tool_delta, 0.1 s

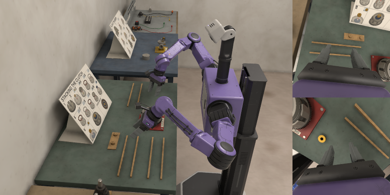R 52 976 1674, -24 97 -8, -69 -11 72, 48. L -47 911 1192, -63 77 11, 16 0 99, 64. Base. Camera 1065, 0 52 85, 100 -1 0

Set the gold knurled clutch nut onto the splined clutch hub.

R513468515508491480500 L500463499505500494500 B500500500
